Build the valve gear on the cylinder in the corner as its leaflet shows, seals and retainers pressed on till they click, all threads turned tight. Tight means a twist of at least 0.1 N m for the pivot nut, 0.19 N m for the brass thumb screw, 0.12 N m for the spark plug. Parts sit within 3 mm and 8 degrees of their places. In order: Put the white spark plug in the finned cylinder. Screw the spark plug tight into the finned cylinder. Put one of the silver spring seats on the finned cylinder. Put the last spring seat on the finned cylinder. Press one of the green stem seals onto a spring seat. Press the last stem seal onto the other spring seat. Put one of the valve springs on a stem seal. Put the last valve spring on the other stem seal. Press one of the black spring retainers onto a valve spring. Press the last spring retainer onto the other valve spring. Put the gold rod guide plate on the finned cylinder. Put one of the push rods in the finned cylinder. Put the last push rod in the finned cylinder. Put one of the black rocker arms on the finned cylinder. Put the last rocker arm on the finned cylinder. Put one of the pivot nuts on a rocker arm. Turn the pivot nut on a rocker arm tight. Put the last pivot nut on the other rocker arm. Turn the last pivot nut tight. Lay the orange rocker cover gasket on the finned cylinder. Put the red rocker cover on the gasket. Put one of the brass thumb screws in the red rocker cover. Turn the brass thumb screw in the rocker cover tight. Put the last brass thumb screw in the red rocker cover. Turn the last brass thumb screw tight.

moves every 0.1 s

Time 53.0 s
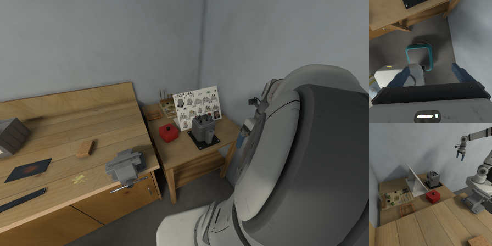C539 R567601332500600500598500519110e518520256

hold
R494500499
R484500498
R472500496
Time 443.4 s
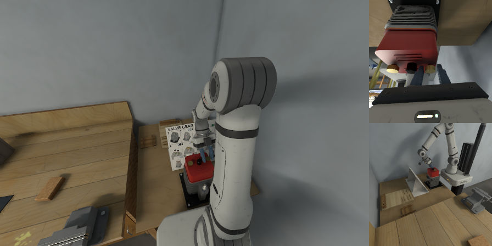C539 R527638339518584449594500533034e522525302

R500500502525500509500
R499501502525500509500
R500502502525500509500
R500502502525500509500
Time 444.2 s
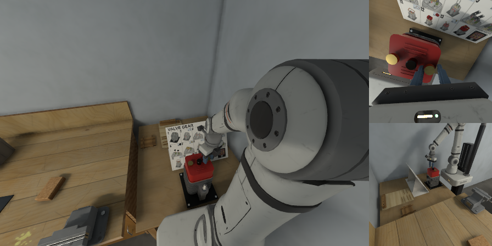C539 R527639340500600500576500565034e525519269

R500500500500449500500
R500500500500449500500
R500500500500450500500
R500500500500450499500
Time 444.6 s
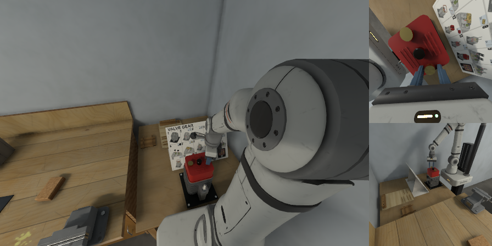C539 R527639340500600500512500599034e525519270

R500500500501449500500
R500500500501449500500
R500500500500450500500
R500500500500450500500
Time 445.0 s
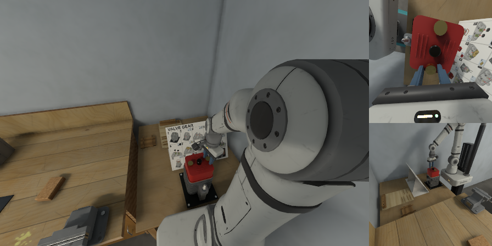C539 R527639340500600500442500581034e525519270

R500500500500449500500
R500499500501449500500
R500499500501460500466
R500500500500480500500
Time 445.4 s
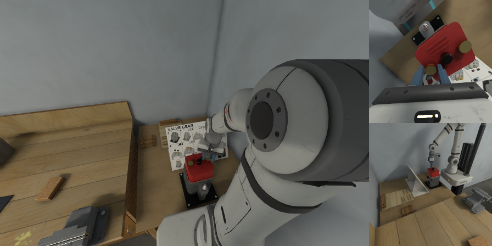C539 R527639340500600500403500526034e525519269

hold
hold
hold
hold
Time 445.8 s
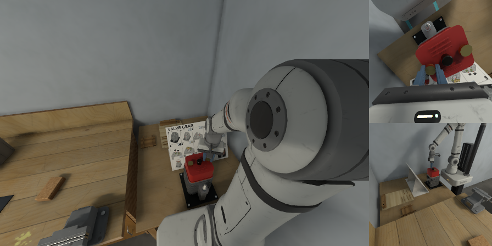C539 R527639340500600500402500521024e525519270

R502500500500512500500
R502500500500533500500
R502500500500549500500
R502500500500554500500
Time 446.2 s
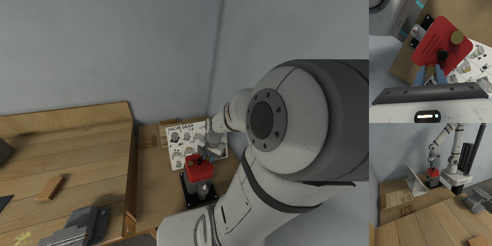C539 R527639340500600500424500565024e525519269

R502500500499555500500
R501500500499555500500
R501500500500555500500
R501500500500555500500
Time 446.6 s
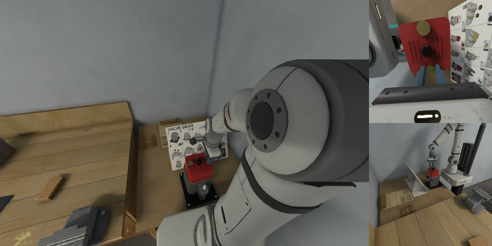C539 R527639340500600500483500598024e525519269

R501500500499555500500
R501500501499555500500
R501500501499555500500
R501500501500555500500
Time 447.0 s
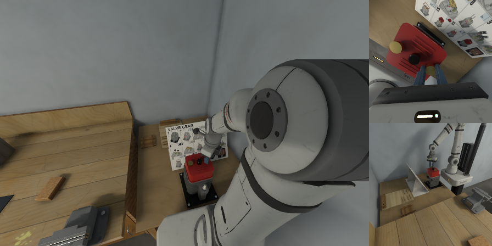C539 R527639339500600500566500576024e525519270

R501500501500554500500
R501500501500554500500
R502500502500555500500
R502500502500555501500
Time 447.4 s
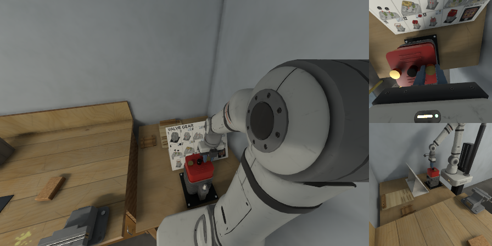C539 R527639339500600500600500507024e525519270

R502500502500555501500
R502500502500555500500
R502500502500555500500
R503500502500555500500
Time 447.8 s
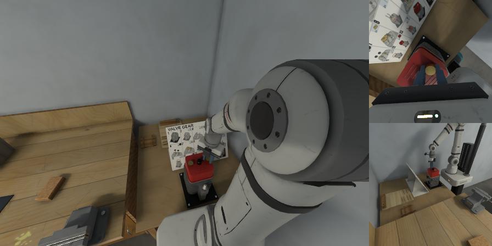C539 R527639339500600500575500434024e525519270

R503500502500555500500
R503499501500554500500
R503499501500554500500
R503499501500555500500
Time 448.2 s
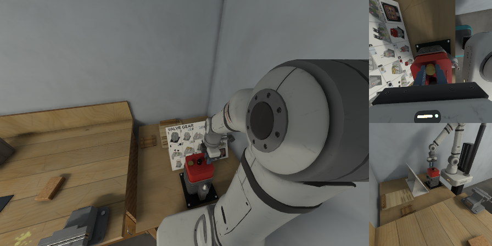C539 R527639339500600500507500400024e525519269

R503499501500555500500
R503499501500555500500
R503499500499555500500
R503499500499555500500
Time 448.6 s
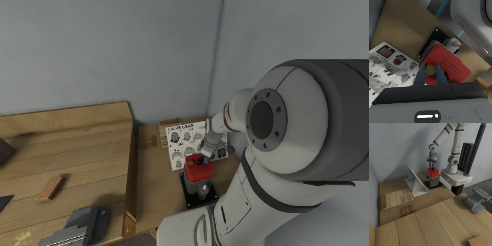C539 R527639340500600500442500419024e525519270

R503499500499555500500
R503499500499554500500
R503499500499543500500
R503499500500522500500
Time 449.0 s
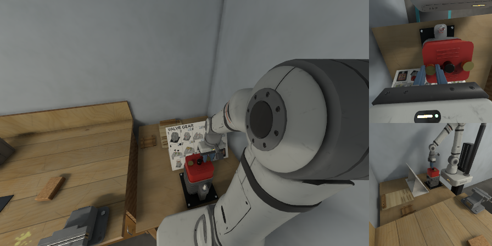C539 R527639340500600500402500481024e525519270

hold
hold
R502499500500501500510
hold
hold
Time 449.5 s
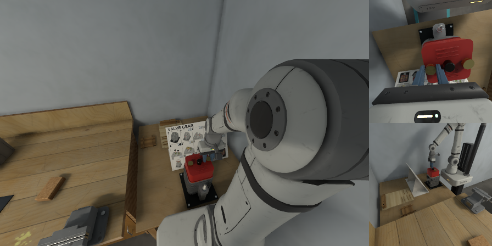C539 R527639340500600500401500484032e525519270

hold
R500500500500496500500
R500500500500477500500
R500500500500456499500
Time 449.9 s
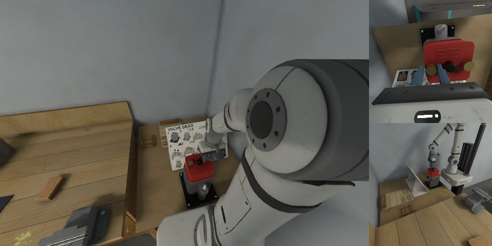C539 R527639340499600500404500471034e525519270

R500500500500446499500
R500500500500444500500
R500500500500444500500
R500500500500444500500
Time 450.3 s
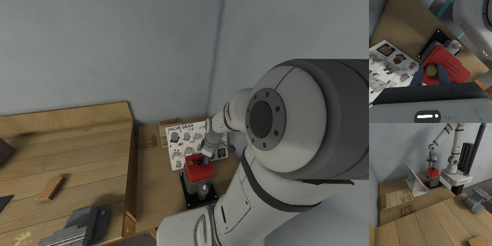C539 R527639340500600500455500411034e525519270

R500500500500443500500
R500500500500443500500
R500499500500444500500
R500499500500444500500
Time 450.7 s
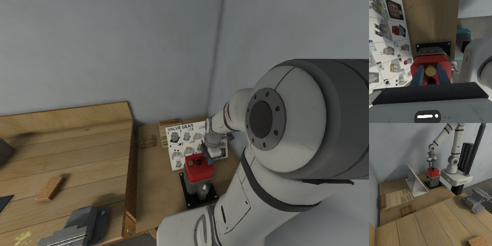C539 R527639340500600500525500403034e525519270

R500500500500444500500
R500500500500444500500
R500500500500443500500
R500500500500443500500
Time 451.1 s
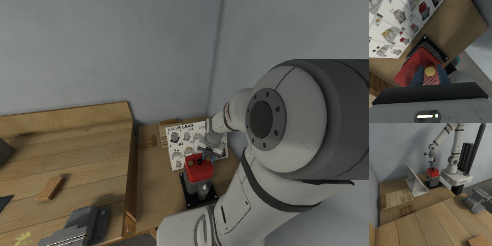C539 R527639340500600500592500462034e525519270

R500500500500444500500
R500500500500444500500
R500500500501444500500
R500500500501443500500
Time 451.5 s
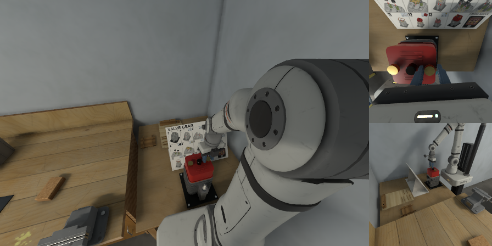C539 R527639340500600500591500542034e525519270

R500499499500443500500
R500500500500444499500
R500500500500444500500
R500500500500443500500
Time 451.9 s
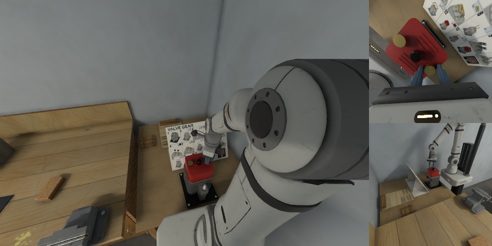C539 R527639340500600500531500595034e525519270

R501500500501443500500
R500500500501444500500
R500499500500444500500
R500499500500447500500
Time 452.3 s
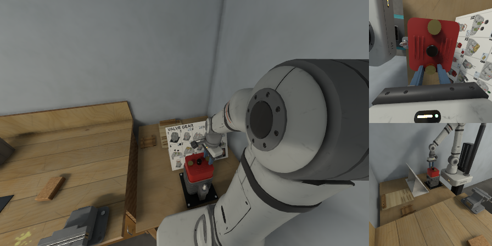C539 R527639340500600500451500587034e525519270

R500500500500466500500
hold
hold
R500500500501500500466
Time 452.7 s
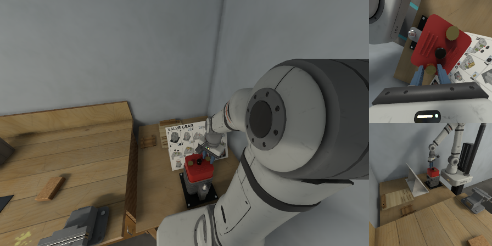C539 R527639340500600500428500569034e525519270

hold
hold
hold
hold
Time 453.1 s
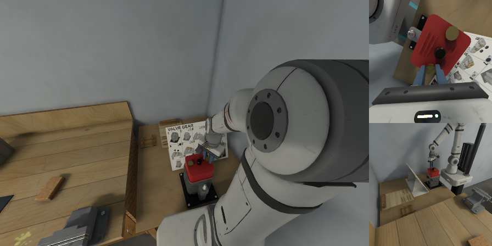C539 R527639340500600501427499569024e525519269

hold
R501500499499504500500
R501500499499523500500
R501500499499544500500
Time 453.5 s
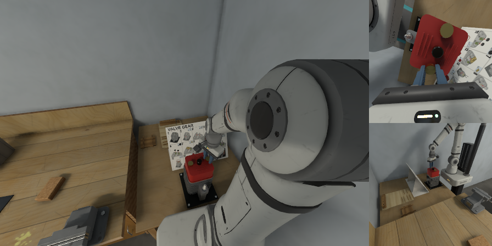C539 R527639340500600500444499583024e525519269

R501500500499555500500
R501500500499557500500
R501500500499556500500
R501500500499556500500
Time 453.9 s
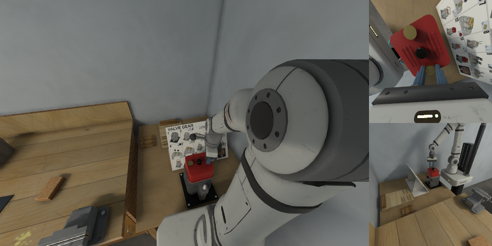C539 R527639339500600500523500597024e525519270

R501500501499556500500
R501500501499557500500
R501500501500557500500
R501500502500556500500
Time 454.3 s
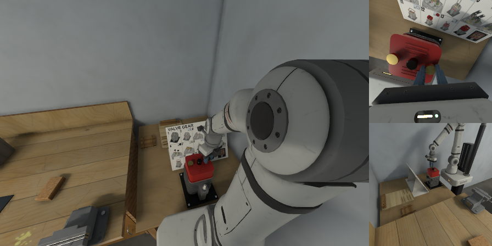C539 R527639339500600500587500549024e525519269

R501500502500556500500
R501499502500557500500
R502499502500557500500
R502499502500556500500
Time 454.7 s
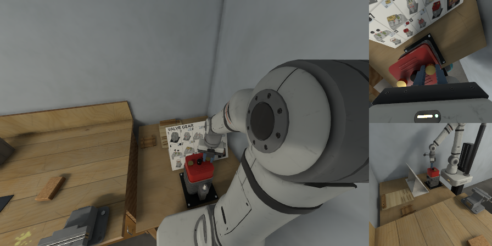C539 R527639339500600500595500470024e525519269

R502499502500556500500
R503499502500557501500
R503499502500557500500
R503499502500556500500
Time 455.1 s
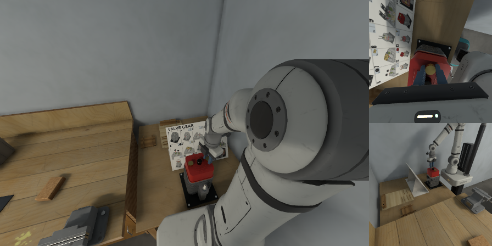C539 R526639339499600500543500409024e525519270

R504499502500556500500
R504499501500556499500
R504499501500557499500
R503499501500557499500
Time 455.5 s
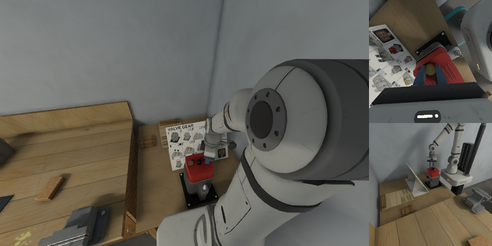C539 R527639340499600500462500407024e525519270

R503499500500556499500
R503499500499556500500
R503499500499556500500
R503499500499553500500
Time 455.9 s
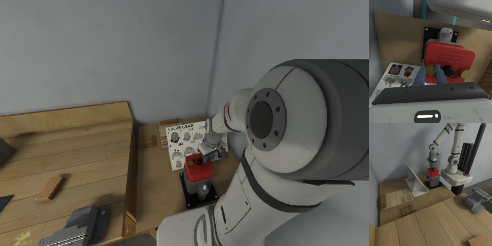C539 R527639340499600500407499464024e525519270

R503499500500534499500
hold
hold
hold
R502499500500500500510
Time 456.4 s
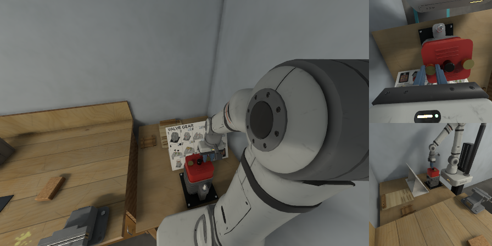C539 R527639340500600500401500484024e525519270

hold
hold
hold
hold
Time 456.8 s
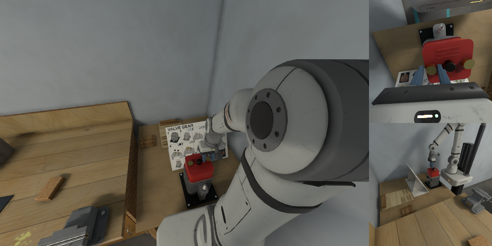C539 R527639340499600500401500484034e525519269

hold
R500500500500487500500
R500500500500465499500
R500500500500450499500
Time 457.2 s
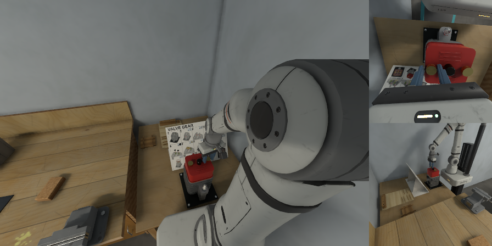C539 R527639340500600500412500453034e525519270

R500500500500445500500
R500500500500444500500
R500499500500443500500
R500499500500443500500
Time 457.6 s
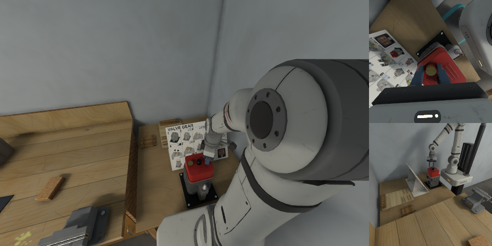C539 R527639340500600500474500403034e525519270

R500500500500444500500
R500500500500444500500
R500500500500443500500
R500500500500443500500
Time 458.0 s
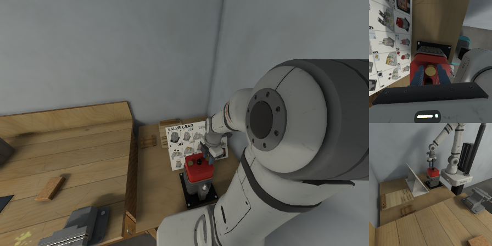C539 R527639340500600500554500416034e525519270

R500500500500444500500
R500500500500444500500
R500500500501444500500
R500500500501444500500
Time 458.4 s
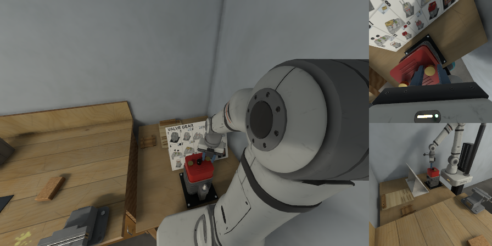C539 R527639340500600500598500481034e525519270

R500499500500443500500
R500500500500443499500
R500500500500444499500
R500500499500444500500
